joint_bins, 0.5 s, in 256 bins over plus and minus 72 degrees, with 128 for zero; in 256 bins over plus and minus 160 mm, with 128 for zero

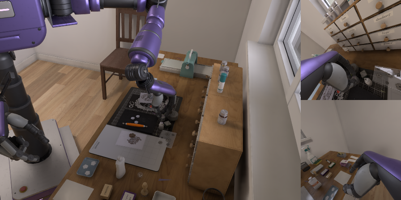R joints 88 16 -114 128 -164 90 -7, 619 74 920, 36 64 -68, 85 -52 -4, 37, tips 27 38 218, 26 126 219, 11 76 130, -17 70 116, -37 68 104. L joints 96 76 -122 118 53 -94 143, 531 714 803, 0 1 -100, 6 -100 -1, 12, tips 27 -63 217, 42 -102 219, 10 -100 217, -17 -70 115, -37 -68 104. Torso joints 479. Camera 1391 147 1684, -69 39 -61, 47 88 4

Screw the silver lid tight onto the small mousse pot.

128 128 128 128 128 128 128 56 128 128 128 128 128 128 128 128 128 128 128 128 128 128 128 126 156 127 140 91 174 54 23 128 128 128 128 128 128 129 127 130 128 128 128 128 128 128 128
